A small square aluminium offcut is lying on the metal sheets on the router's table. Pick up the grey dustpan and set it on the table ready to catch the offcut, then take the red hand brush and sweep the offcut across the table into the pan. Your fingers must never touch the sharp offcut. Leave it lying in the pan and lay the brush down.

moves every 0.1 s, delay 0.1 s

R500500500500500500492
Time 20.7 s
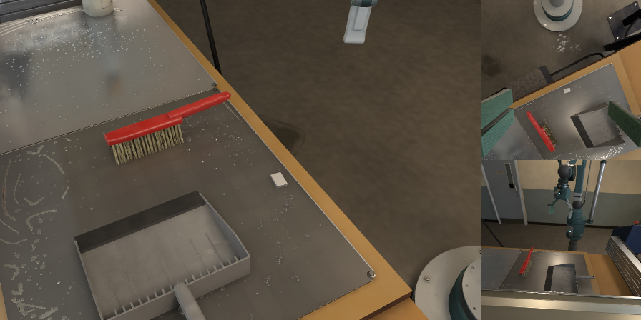C544 R539589423497600504501504400164e684448445

R496503494500502502500
R489508484499505504479
R482513474498508506500
R477517467497510507467
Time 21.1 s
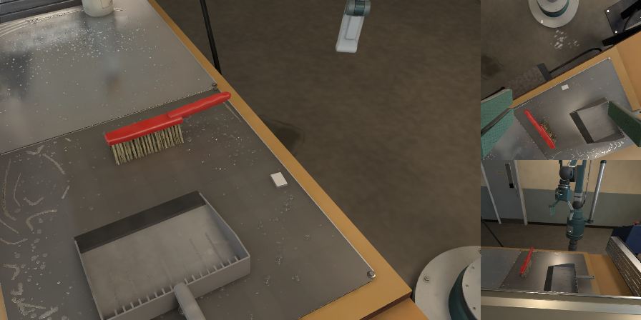C544 R533593414490599503491502400144e681448444

R475519462496512508500
R474520462496513508484
R474519462495512507500
R474519461494512507486
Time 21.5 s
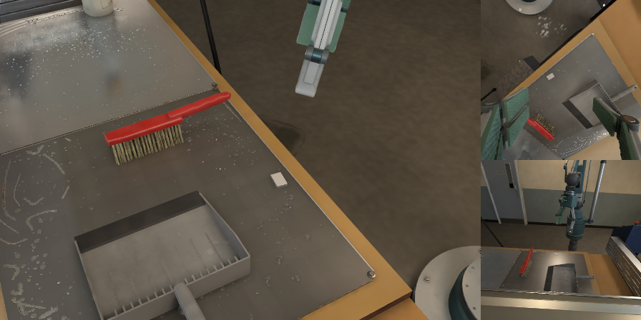C544 R523601399481598501474496403118e669450439

R474519462494513506500
R475520462494513505488
R473521462494513503500
R475520462494513502489
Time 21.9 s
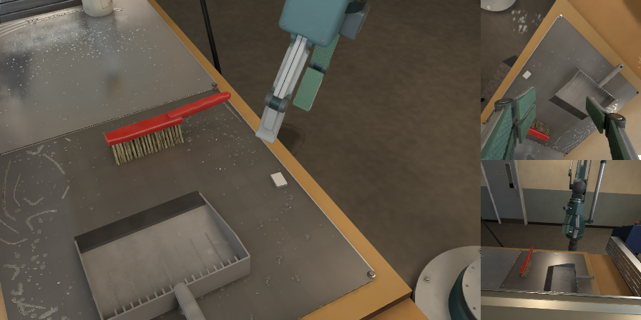C544 R510611380475597498453486413091e656455431

R474521462495513501500
R475521462496513499490
R474522462497513498500
R475522463498513496491
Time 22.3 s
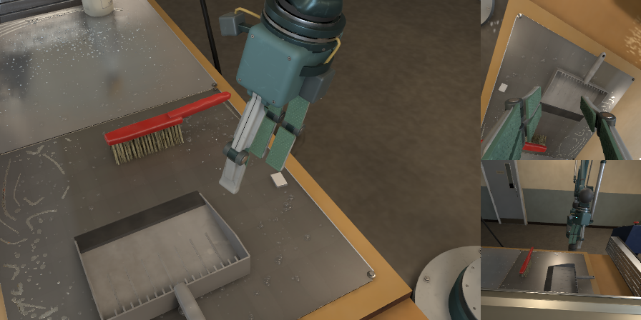C544 R500620365476597500438484423076e640463421

R476523464500514494500
R475524464501514494492
R477525466502514494500
R479527468503513495496
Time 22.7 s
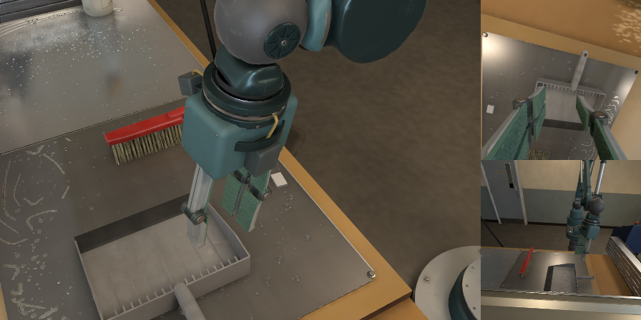C544 R490630349486599506421493439059e621477407

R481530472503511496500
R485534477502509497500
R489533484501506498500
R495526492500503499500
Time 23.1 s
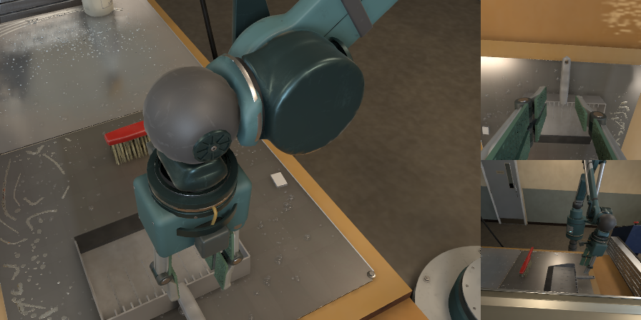C544 R482646338494599513412501452055e607492396

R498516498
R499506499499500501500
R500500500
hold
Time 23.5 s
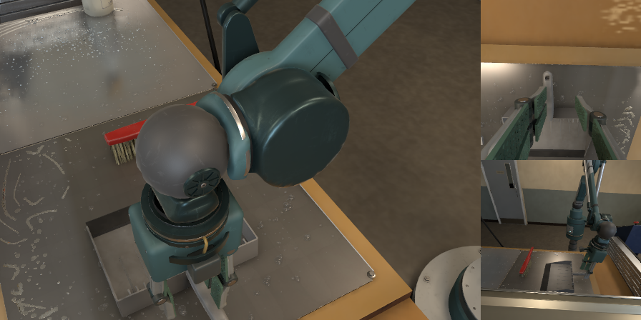C544 R482649338493599512412500452055e606494395

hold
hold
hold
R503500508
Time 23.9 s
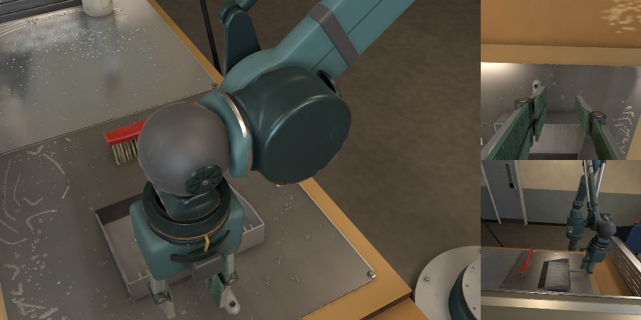C544 R482649338493599512412500452055e606494395

R506501516
R509501523
R509501526
R508500522500499499500
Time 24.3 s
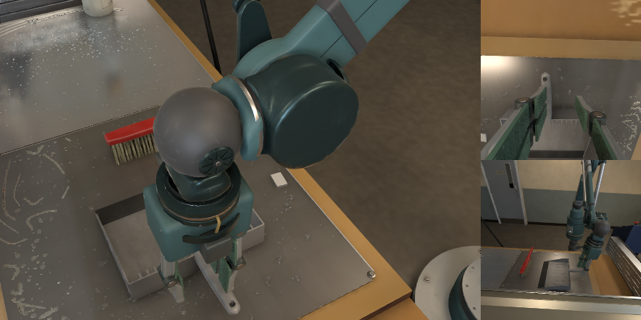C544 R485650347493599512412499452055e608490400

R506500515
R502500507
R500500502
R500500499501500500500
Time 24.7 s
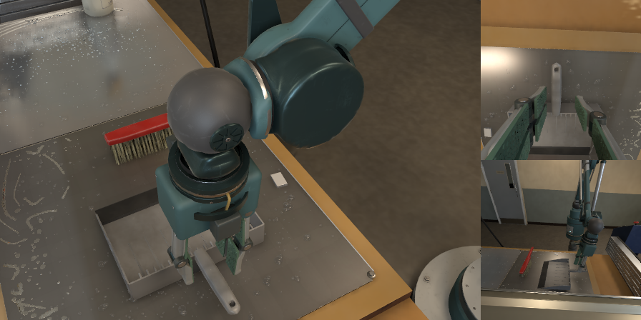C544 R487650351493599511413500451055e609488402

R500500500
R501500501
R502500506
R504500510
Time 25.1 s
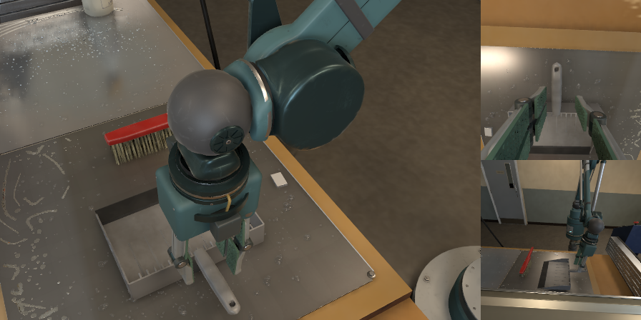C544 R487650352493599512413500451055e609488402

R503500508
hold
hold
hold
R499513502
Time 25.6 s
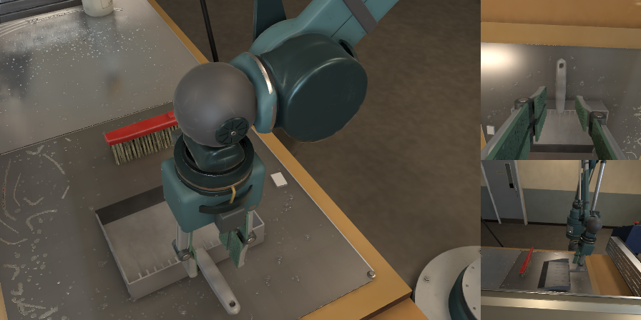C544 R488649354493599512413500451055e610487403

R497526504
R496531506
R497528507
R496524506
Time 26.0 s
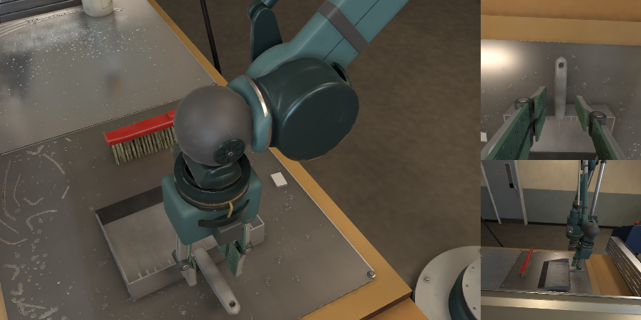C544 R487662357493599512413500451055e604493402

R497520505
R498511503
hold
hold
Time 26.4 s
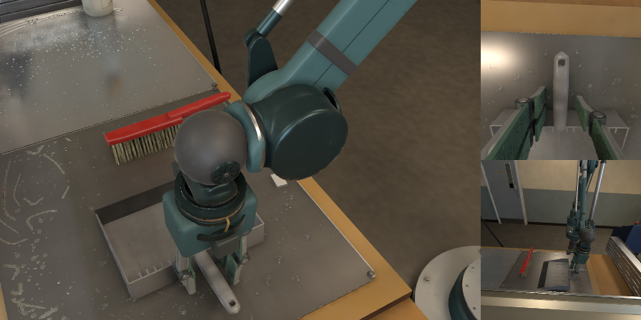C544 R486667358493599512413500451055e601496401

R500500501500500500460
R500500500500500500460
R500500500500500500460
hold
R500500500500500500460
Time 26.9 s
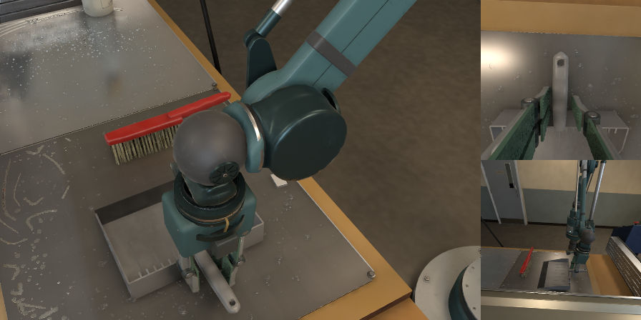C544 R486667358493599512413500451021e601496401

R500500500
hold
hold
R500486500
R500472500500501500500
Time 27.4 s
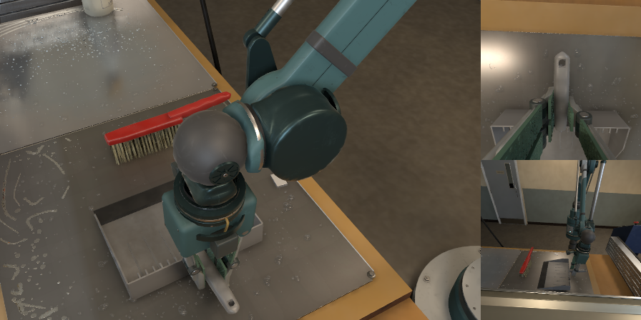C544 R486665358494599512413500451020e602494402

R499463498501505500500
R497464494501511501500
R495476491501517501500
R492492489500521501500
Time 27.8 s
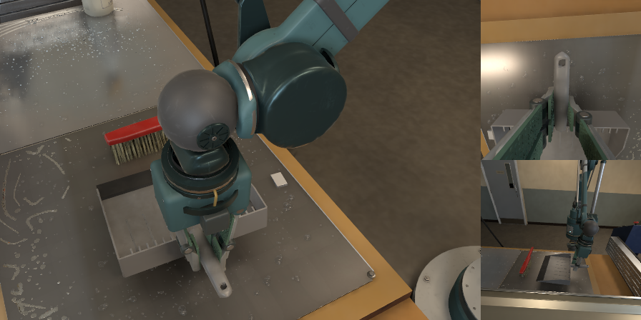C544 R485651356496599513406501467020e606490403

R491500487500522501500
R492500487501523501500
R492500487501523501500
R492499488500522500500
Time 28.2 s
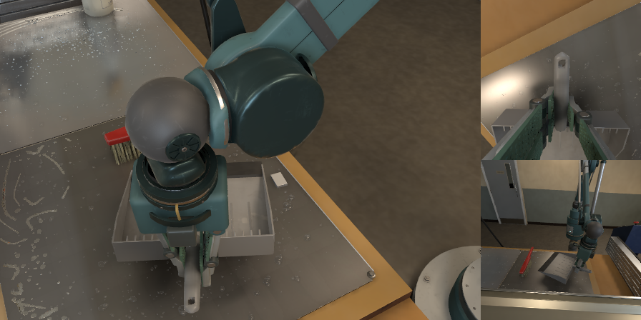C544 R481651350501599514400501504021e602496400

R493499488500522501500
R492501488501522501500
R493510489501520500500
R494520491500516500500
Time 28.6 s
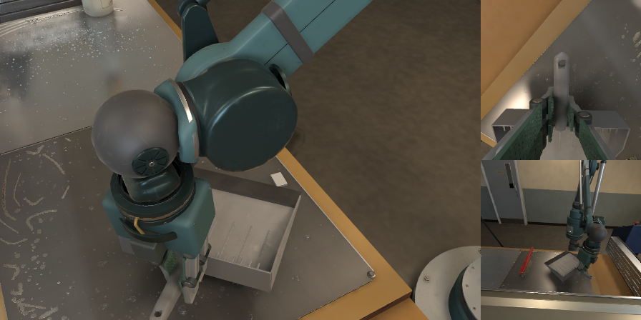C544 R477654344506599512409501541020e597502397

R497523495500509501500
R499521498
R500512500
R500503500501500499500
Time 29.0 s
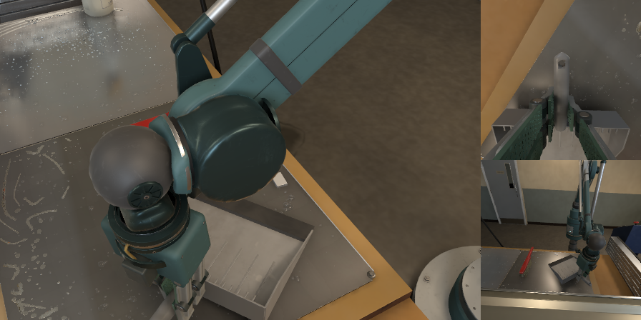C544 R477662343505599511411499545020e594506395

hold
hold
R500505500
R500511500
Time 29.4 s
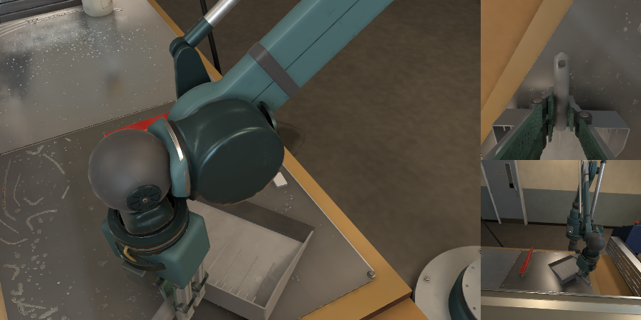C544 R477663343506599512411500545020e594507395

R500512500502500499500
R501510501501500499528
R500506500
hold
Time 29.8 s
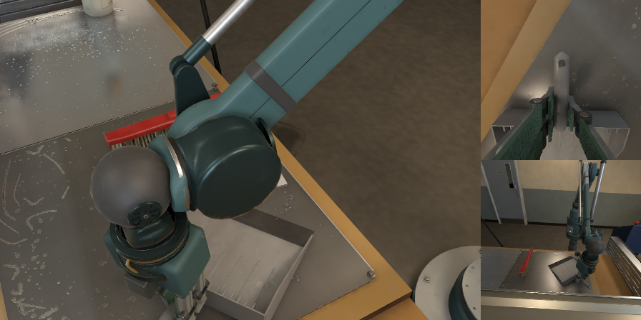C544 R477667344507599513411500545021e592510394

R500500499
hold
R500500500
hold
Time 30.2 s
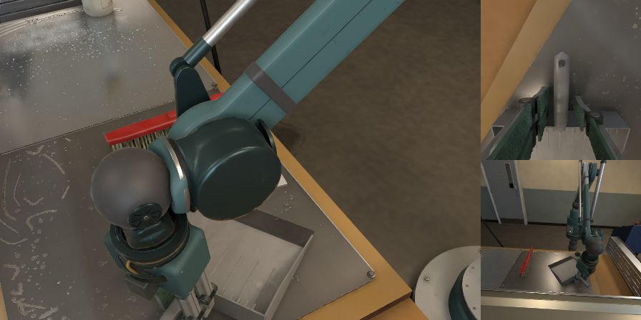C544 R477667344507599512411500545049e592510394

hold
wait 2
R498487497
R497473495500500500503
R497462493
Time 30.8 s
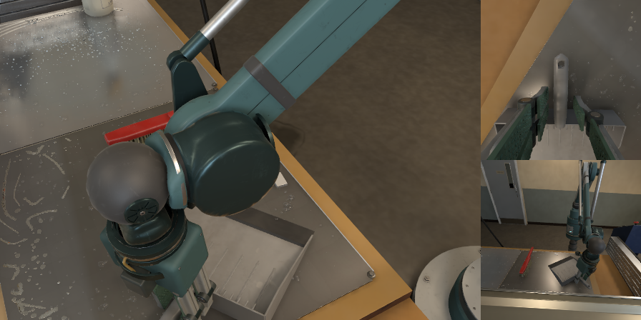C544 R476661342507599512411500545049e593508394

R496458495500500501504
R498459507498501502500
R500466523496503502500
R503479538494504503500
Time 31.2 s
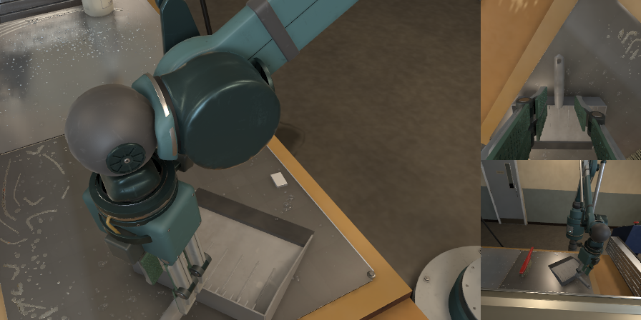C544 R475644346505599510412500547053e599498400

R506492547493505503500
R506497552493506503500
R506498552493506504500
R506498551494506504500
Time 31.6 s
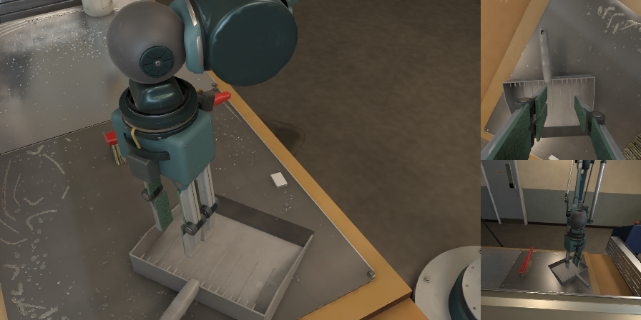C544 R478642368500600498416501554053e606486415

R506497551495506504503
R506498551495506504500
R506498552495507504500
R505498551495507504500
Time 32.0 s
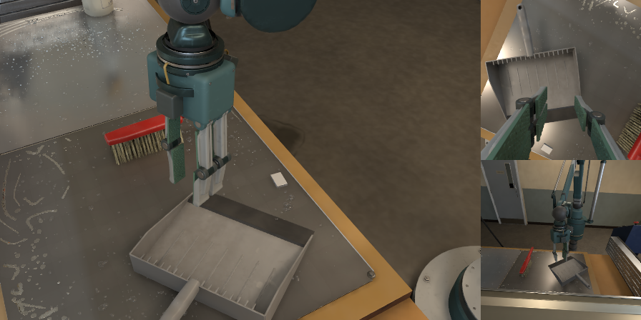C544 R480641394491599487423501564053e612477428

R506498551496507504500
R506497551496508504500
R506498551496508505500
R506498551496508505500
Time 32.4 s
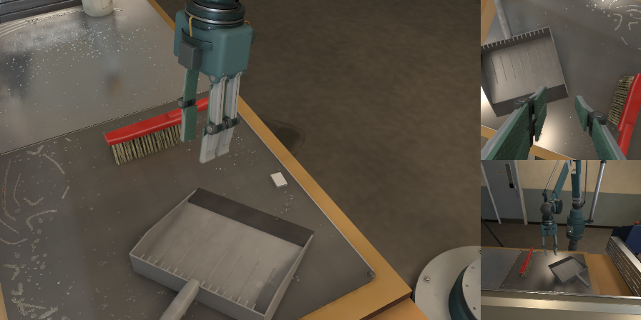C544 R483640414483597481430501571056e619472440

R506498551497508505500
R505498551497508505500
R506498551497508506500
R506498551497509506500
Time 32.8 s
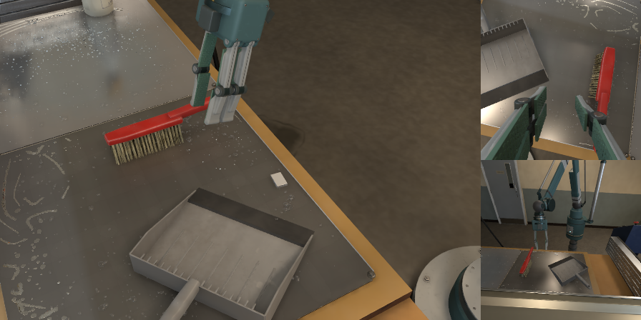C544 R485639437472593477439501579056e624468451

R505499551497509506500
R503503549498509506500
R500509544499509505500
R495516528500506503500
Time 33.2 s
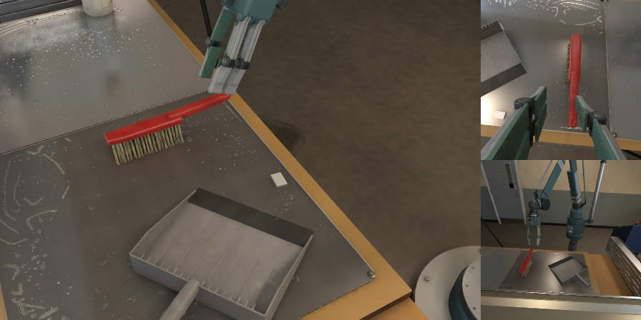C544 R486641460460588476451501587056e626467460

R493519511500503502500
R495512502
hold
R500500499
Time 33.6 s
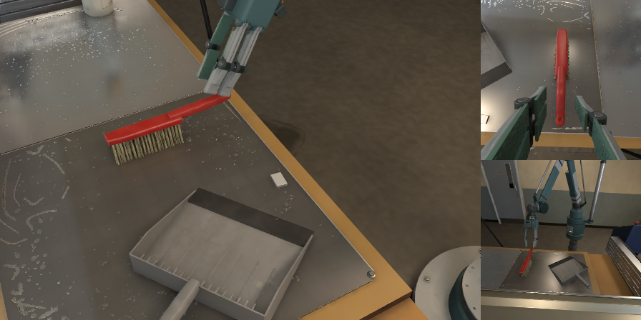C544 R484645462458588477452500588056e622470461

hold
hold
hold
R496509497
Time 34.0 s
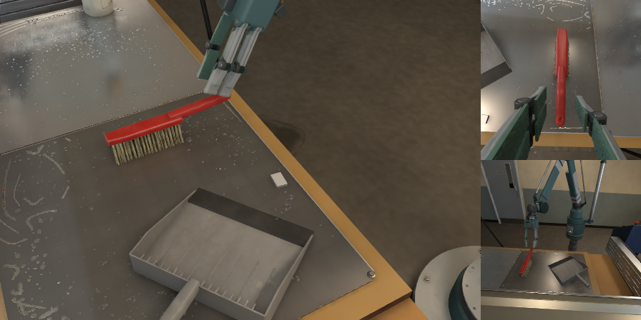C544 R484645462458588478452500588056e622470461

R491519495
R488525494
R489525495
R489523495
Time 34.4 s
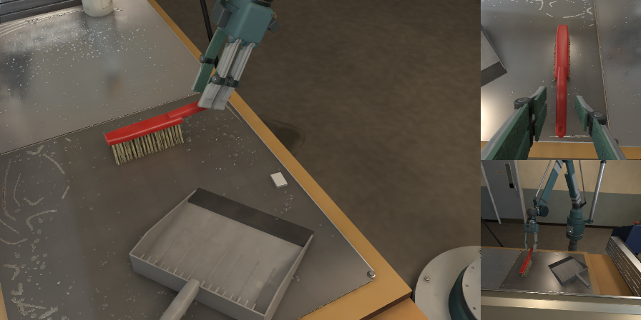C544 R479657459458588478452500588056e613476461

R490520495
R492518495
R493515496
R496508498
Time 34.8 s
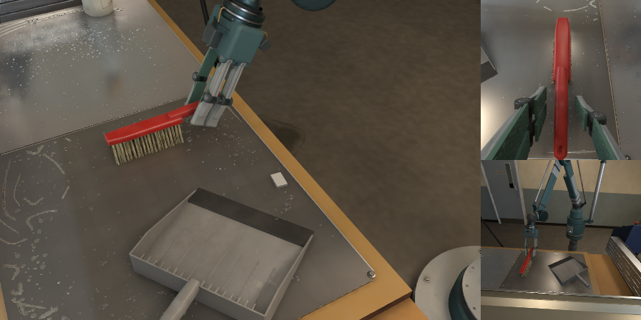C544 R476664457458588477452500588056e606482461

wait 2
R500500500500500500460
R500500500500500500460
R500500500500500500460
hold
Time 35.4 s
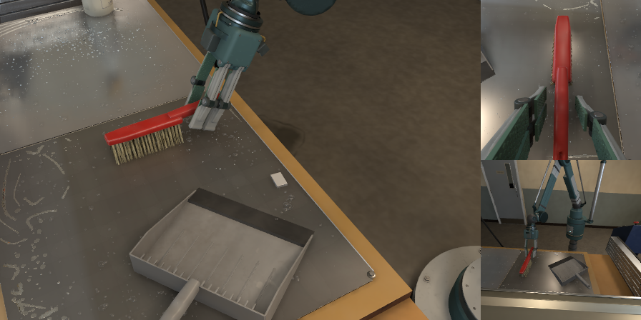C544 R476664457458588478452500588055e605482461

hold
R500500500500500500460
R499500500500500500471
hold
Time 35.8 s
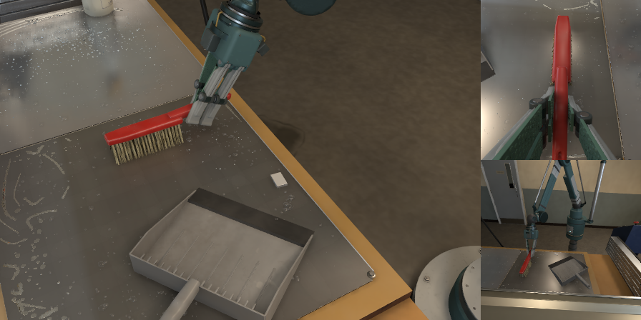C544 R476664457458588477452500588021e605482461

hold
hold
hold
hold
R501487499500501500500
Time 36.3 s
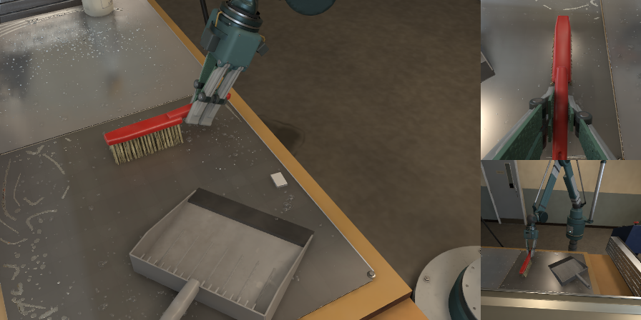C544 R475664457458588478453500588021e605482461

R504475497500502500500
R516473491500505500500
R528478484500510501500
R537486478500513502500
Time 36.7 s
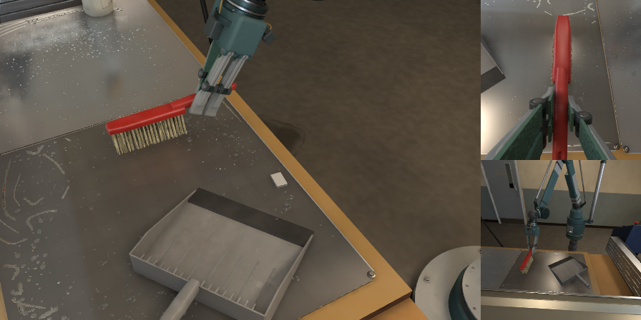C544 R482654453458589482461500592021e616474457

R541496475499514501500
R542500475499515500500
R543500475499514499500
R543500475499514499500
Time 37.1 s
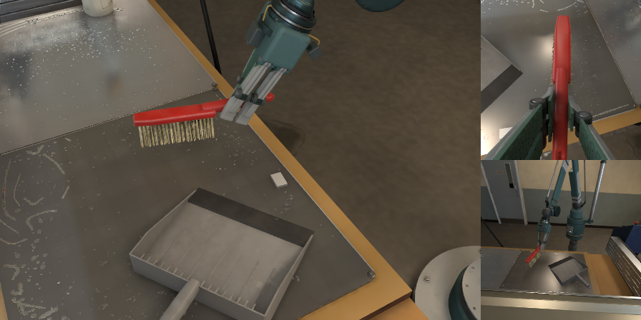C544 R501653442453588493484499599021e627466448

R542500475499514499500
R543500474499514499500
R543500475499515499500
R542500475499515499500
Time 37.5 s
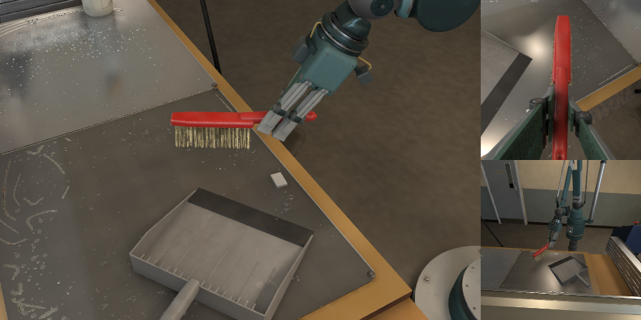C544 R521653431452588505509499600021e637461439

R542501474499514499500
R543501474499514498500
R542500475499514499500
R540504476499513499500
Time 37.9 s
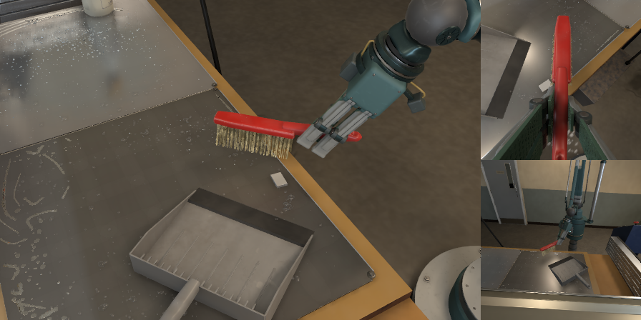C544 R540653420454587516533499594021e645459430

R537509478499512499500
R524515485499508498500
R511518493499504497500
R503513498
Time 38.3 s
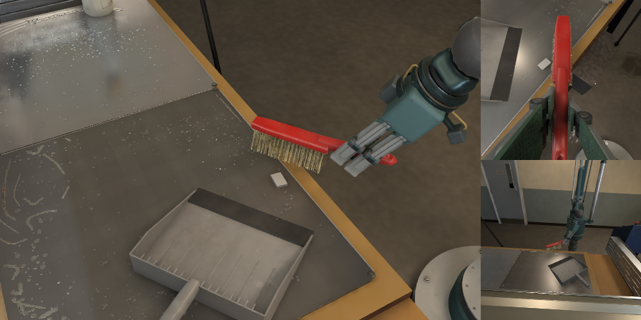C544 R551659414457588522545500589021e642461423

hold
hold
R499499499500500501500
R499500499
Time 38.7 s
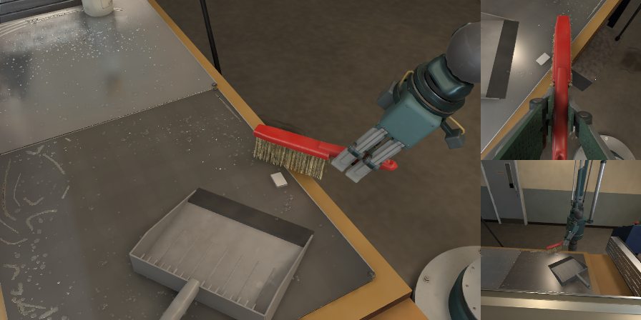C544 R551660414459589521545500589021e641461423

R499506501
R499511502501499501500
R499510501
R500506499
